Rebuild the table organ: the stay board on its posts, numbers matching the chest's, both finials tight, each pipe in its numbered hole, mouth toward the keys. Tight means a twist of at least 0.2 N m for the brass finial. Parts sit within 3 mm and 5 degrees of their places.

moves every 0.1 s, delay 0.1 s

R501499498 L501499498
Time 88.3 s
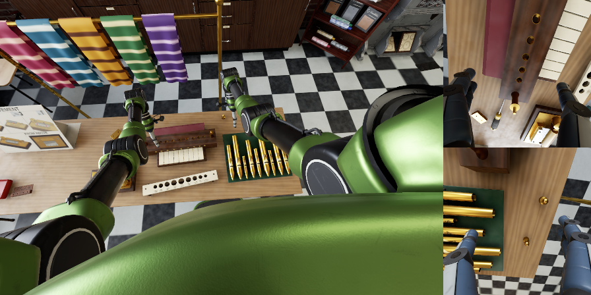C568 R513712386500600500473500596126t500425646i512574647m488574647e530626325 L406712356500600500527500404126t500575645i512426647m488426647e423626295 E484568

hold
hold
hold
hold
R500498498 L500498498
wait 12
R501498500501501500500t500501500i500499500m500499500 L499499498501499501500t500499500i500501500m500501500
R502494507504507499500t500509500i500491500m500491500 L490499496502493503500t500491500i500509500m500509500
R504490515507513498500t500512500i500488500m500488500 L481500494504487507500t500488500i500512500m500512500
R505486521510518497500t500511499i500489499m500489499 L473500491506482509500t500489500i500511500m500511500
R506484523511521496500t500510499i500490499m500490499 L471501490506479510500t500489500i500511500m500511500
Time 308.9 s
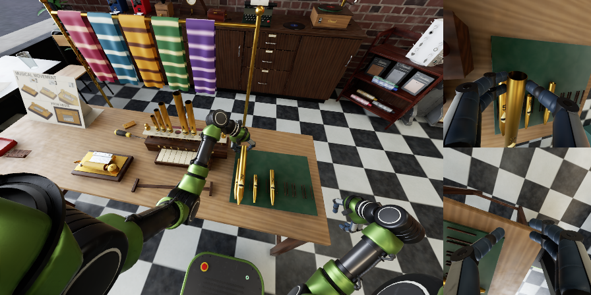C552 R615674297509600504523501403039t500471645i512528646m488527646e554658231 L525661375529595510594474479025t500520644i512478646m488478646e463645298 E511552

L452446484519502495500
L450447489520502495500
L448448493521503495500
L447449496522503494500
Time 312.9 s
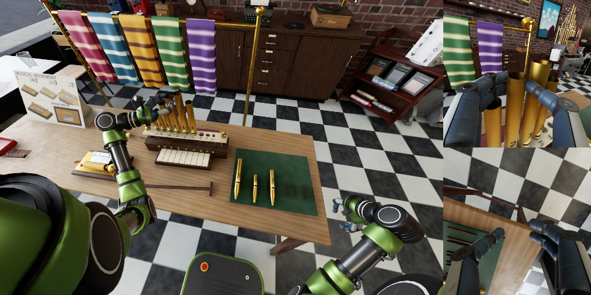C552 R616674297509600504523501403039t500471645i512528646m488527646e554658231 L442610401558500581581500442026t500521644i512478646m488478646e427646294 E511552

Lt500481493i500519493m500519492
L499499499t500493498i500507498m500507498
Lt500501500i500499500m500499500
L499499500500501500500t500502500i500498500m500498500
L500499500500505500500t500502500i500497500m500497500
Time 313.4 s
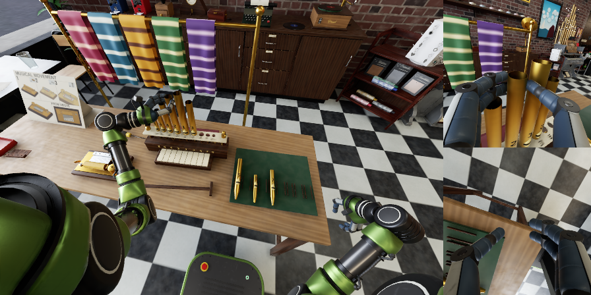C552 R616674297509600504523501403039t500471645i512528646m488527646e554658231 L442610401558500581581500442030t500523644i512477646m488477646e427646295 E511552

L500499500500509500500
L500499500500511500500
L500499500500512500500i500499500m500498500
Lt500502500
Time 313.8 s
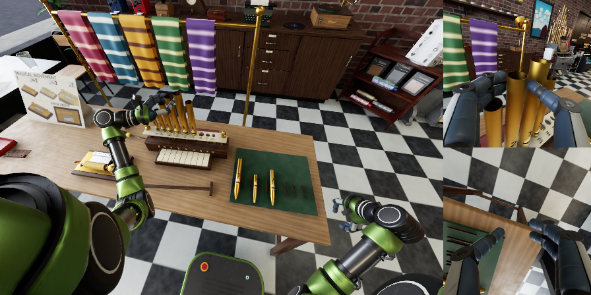C552 R616674297509600504523501403039t500471645i512528646m488527646e554658231 L442610401565500576576500435033t500524644i512475646m488475646e425644298 E511552

L500499499500505500500t500502501i500499500
Lt500502501
Lt500498501i500503500m500504500
Lt500496500i500504500
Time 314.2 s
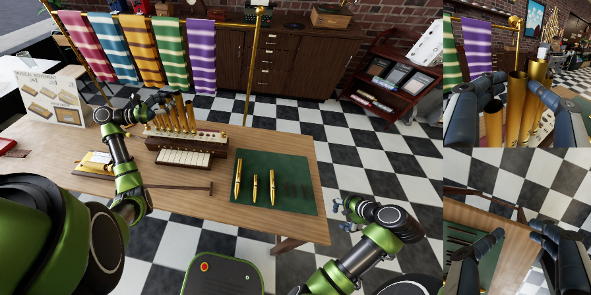C552 R616674297509600504523501403039t500471645i512528646m488527646e554658231 L442610401570500571571500430036t500526645i512474646m488474646e424642301 E511552

Lt500496500m500505500
Lt500499500i500501500m500501500
Lt500493498i500505499m500505499
Lt500486495i500509497m500510497
Lt500483494i500512496m500512496
Lt500485494m500512496
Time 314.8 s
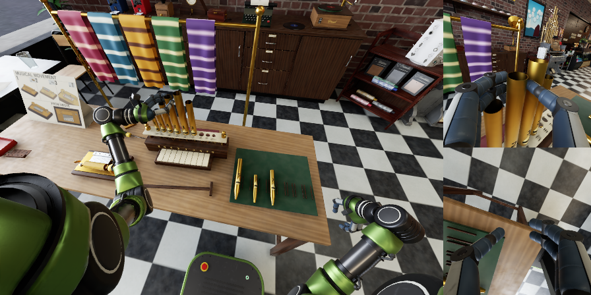C552 R616674297509600504523501403039t500471645i512528646m488527646e554658231 L442610401570500571571500430027t500521645i512478646m488478646e424642301 E511552

Lt500485495i500513497m500513496
L500499499i500513496
hold
hold
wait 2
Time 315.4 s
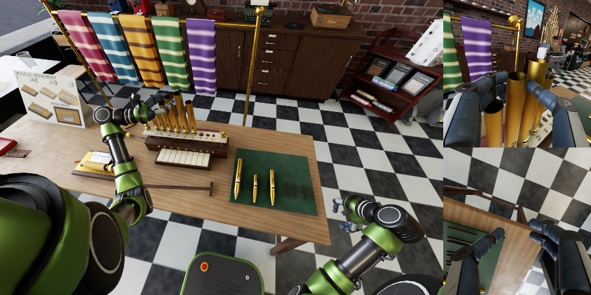C552 R616674297509600504523501403039t500471645i512528646m488527646e554658231 L442610401570500571571500430026t500521644i512478646m488478646e424642301 E511552

hold
L501499499500494500500
L502499499500489500500
L502499499500490500500
Lt500489496i500509497m500510497
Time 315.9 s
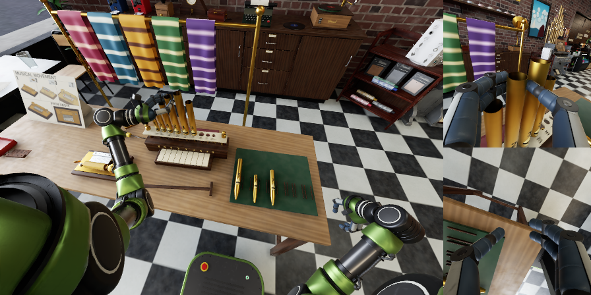C552 R616674297509600503523501403039t500471645i512528646m488527646e554658231 L442610401565500576576500435026t500521644i512478646m488478646e425643299 E511552

Lt500496499i500503499m500503499
L499498500501499500500t500501500i500499500m500499500
Lt500502500i500498500m500498500
Lt500503500i500497500m500497500
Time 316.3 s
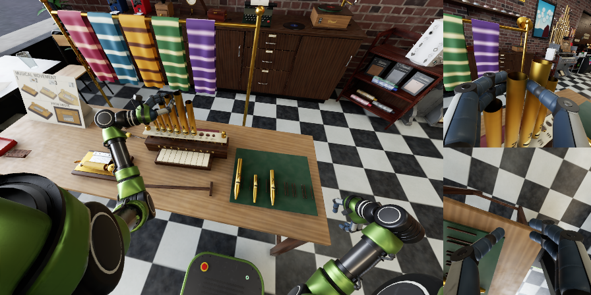C552 R616674297509600503523501403039t500471645i512528646m488527646e554658231 L442610402562500578578500438029t500523645i512477646m488477646e426645297 E511552

L499498497
L498499495i500499500
L496499493t500502500
L495499491i500499500
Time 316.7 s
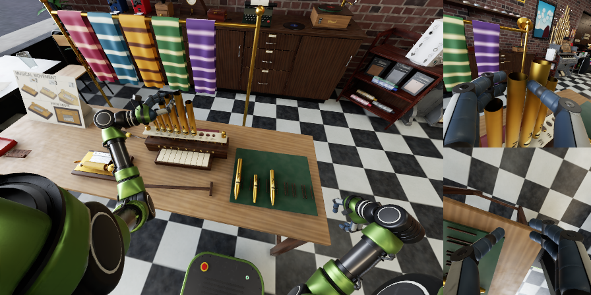C552 R616674297509600504523501403039t500471645i512528646m488527646e554658231 L441609401562500578578500438034t500525645i512474646m488474646e426645297 E511552

L490497483m500499500
L489496473499500501500t500497500i500503500m500504500
L500502462494499503500
L517510455489497505500i500504500
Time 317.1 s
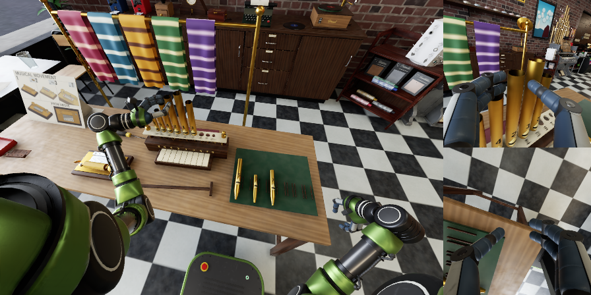C552 R616674297509600503523501403039t500471645i512528646m488527646e554658231 L438609395562501579579500438033t500525645i512475646m488476646e425646294 E511552

L535519454484496507500t500497500
L546524456481495508500t500499501
L551527458480495509500t500496499i500503499m500504499
L553529459480495509500t500501500i500499500m500500501
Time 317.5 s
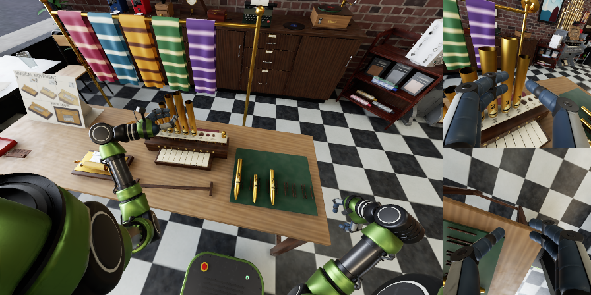C552 R616674297509600503523501403039t500471645i512528646m488527646e554658231 L449616381557520580582496443027t500522645i512478646m488478646e432652283 E511552

L553529459479495509500i500500501m500500501
L552529460479495509500t500502501
L552529460479495509500
L552530460479495509500
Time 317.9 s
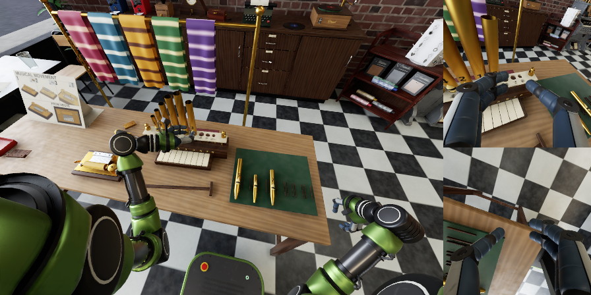C552 R615674298509600503523501403039t500471645i512528646m488527646e554658231 L466626367548545575586492450028t500523645i512478647m488478647e441656270 E511552

L552530460479495509500
L552530460479495508500
L552530460480495508500
L552530460480495509500
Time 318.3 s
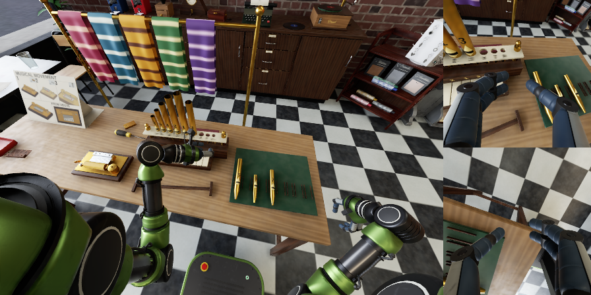C552 R615674298509600503523501403039t500471645i512528646m488527646e554658231 L484637354538566565590490457028t500523645i512478647m488479647e446658261 E511552

L552529461480495509500
L552530461479495509500
L553530461479494508500
L553530461479494508500
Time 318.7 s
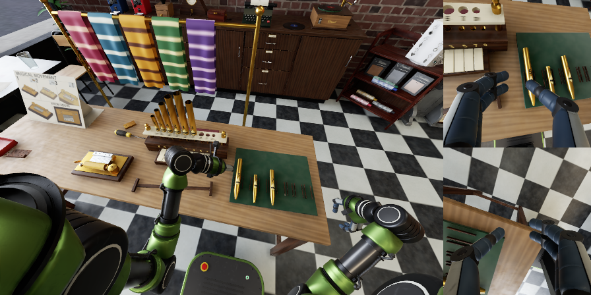C552 R615674298509600503523501403039t500471645i512528646m488527646e554658231 L501648341526583549594491466028t500523645i512478647m488479647e447658257 E511552

L553530461479495508500
L552531461479495509500
L552531461479495509500
L552531461479495508500
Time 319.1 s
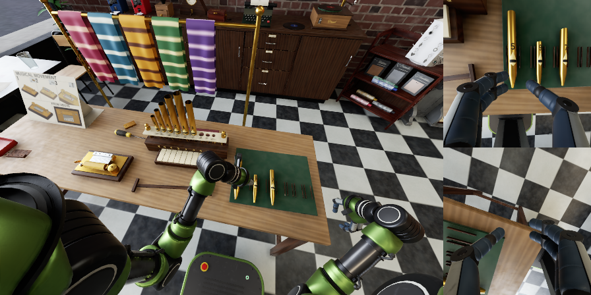C552 R615674298509600503523501403039t500471645i512528646m488527646e554658231 L518659328513595529596494474028t500523645i512478647m488479647e450657260 E511552

L552531462479495508500
L549531464480495508500
L538533472485496506500
L525534480490497503500
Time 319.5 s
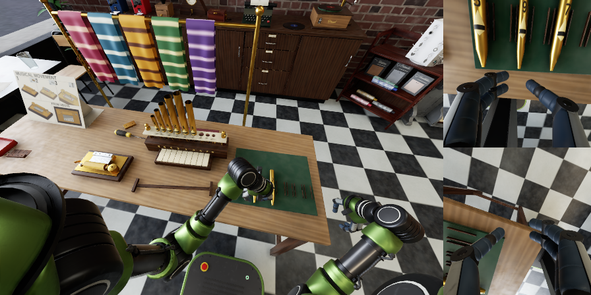C552 R615674298509600503523501403039t500471645i512528646m488527646e554658231 L535670315502600506598500481028t500523645i512478647m488479647e458656265 E511552

L512525489
L504514495
L500504498499500500500
hold
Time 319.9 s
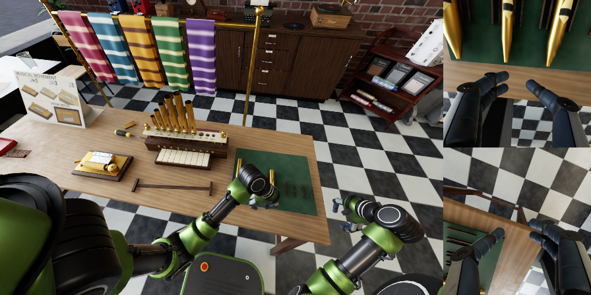C552 R615674298509600504523501403039t500471645i512528646m488527646e554658231 L540678311500600500598500483028t500523645i512478647m488479647e460656265 E511552

hold
hold
L498509500500500499500
L496517500
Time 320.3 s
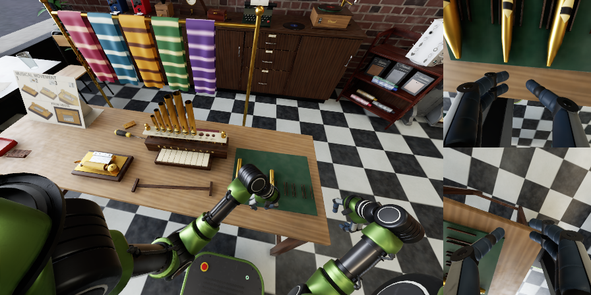C552 R615674298509600504523501403039t500471645i512528646m488527646e554658231 L539678311499600500598501482028t500523645i512478647m488479647e460656265 E511552

L497521502500499499500
L498517506
L500511510
L501505513
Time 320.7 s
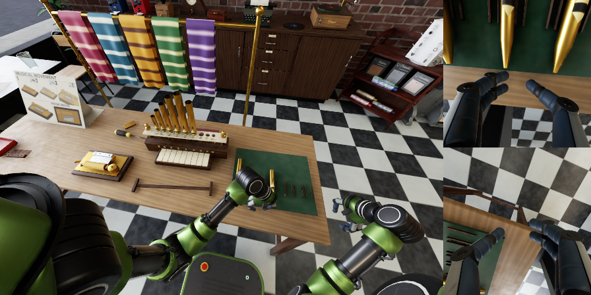C552 R615674298509600504523501403039t500471645i512528646m488527646e554658231 L539684312500600499599500483028t500523645i512478647m488479647e458656264 E511552

L502501515
L502498515
L502494513
L501489511
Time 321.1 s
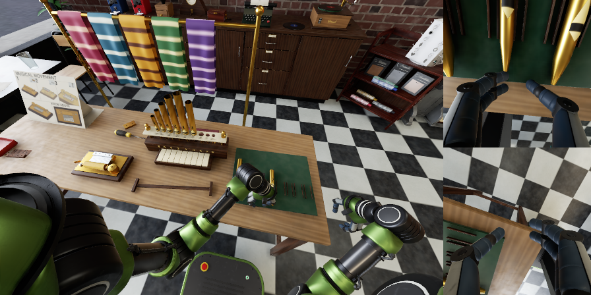C552 R615674298509600504523501403039t500471645i512528646m488527646e554658231 L540685317500600499599500483028t500523645i512478647m488479647e460656266 E511552

L500483516
L500481524
L500485537
L500491549
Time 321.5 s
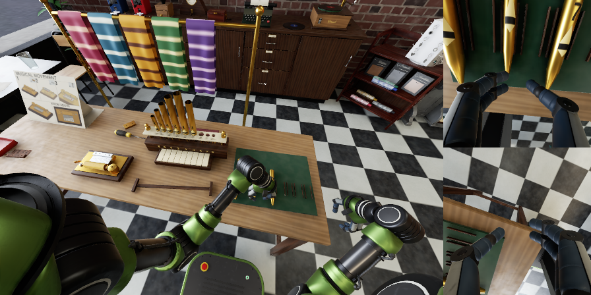C552 R615674298509600504523501403039t500471645i512528646m488527646e554658231 L540680323500600500599500483028t500523645i512478647m488479647e463655270 E511552

L500496557
L500499560
L500499561
L499499558
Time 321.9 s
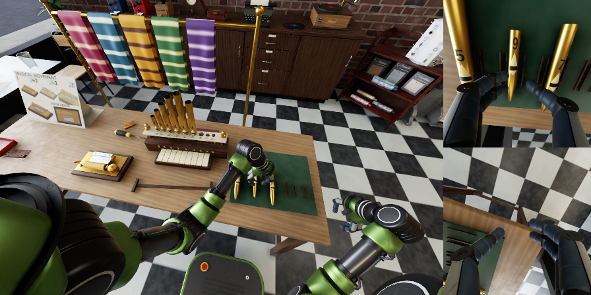C552 R615674298509600504523501403039t500471645i512528646m488527646e554658231 L541679342500600499599500483028t500523645i512478647m488479647e469650281 E511552

L499499541
L499499521
hold
hold
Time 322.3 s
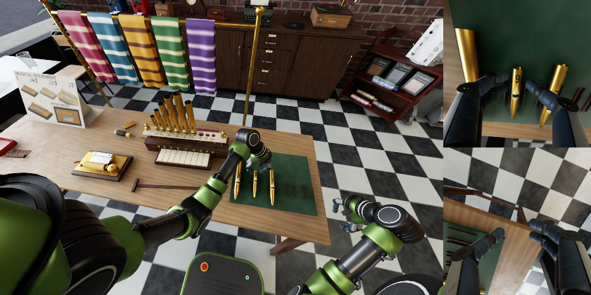C552 R615674297509600504523501403039t500471645i512528646m488527646e554658231 L541679355500600499599500483028t500523646i512478647m488479647e473645291 E511552

hold
hold
L499507500
L499515500
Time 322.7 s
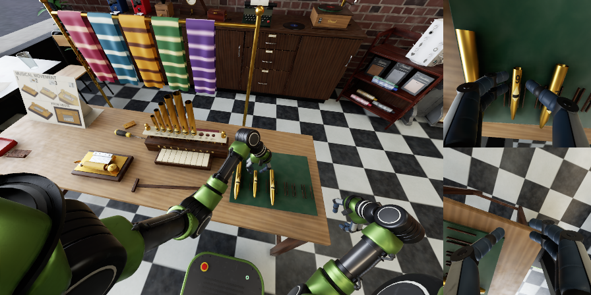C552 R615674297509600504523501403039t500471645i512528646m488527646e554658231 L541679355500600500599500483028t500523645i512478647m488479647e473645291 E511552

L499518500
L499516500
L499512500
L499508499
